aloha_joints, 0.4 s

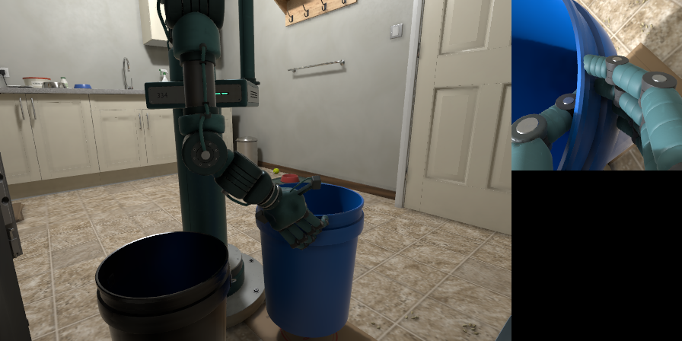R joints -21 93 88 -50 11 28, 335 391 439, -46 63 -62, 86 15 -49, 6, tips 0 -12 143, 35 -4 141, 12 4 145, -12 20 146, -35 26 146. Camera 985 347 724, -97 -14 -22, -14 99 -2
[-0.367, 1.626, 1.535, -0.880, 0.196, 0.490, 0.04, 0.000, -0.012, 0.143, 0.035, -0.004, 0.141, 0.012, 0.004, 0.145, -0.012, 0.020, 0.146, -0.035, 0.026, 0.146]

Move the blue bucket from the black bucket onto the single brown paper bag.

[-0.376, 1.790, 1.307, -0.904, 0.256, 0.553, 0.00, 0.000, 0.021, 0.123, 0.035, -0.007, 0.140, 0.012, -0.008, 0.139, -0.012, -0.003, 0.136, -0.035, 0.004, 0.139]
